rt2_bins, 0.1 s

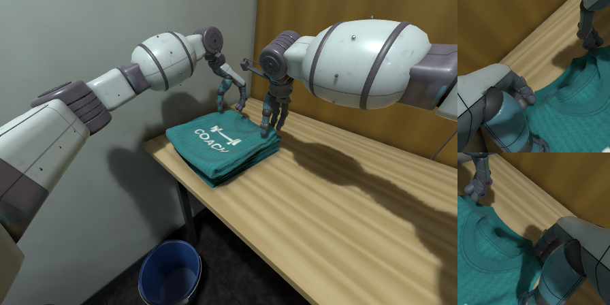R 818 215 110, -19 6 -98, 98 -10 -20, 73, tips 21 12 153, 30 104 155, 6 105 154. L 884 416 114, -19 5 -98, -85 49 19, 72, tips 21 -11 153, 30 -104 154, 6 -104 154. Base. Head 31 38. Camera 252 45 441, 68 41 -61, 52 -86 0

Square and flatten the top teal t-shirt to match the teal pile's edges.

0 128 128 129 128 128 128 100 128 128 128 128 128 128 128 128 128 128 128 129 128 128 128 100 128 128 128 128 128 128 128 128 128 128 128 128 128 128
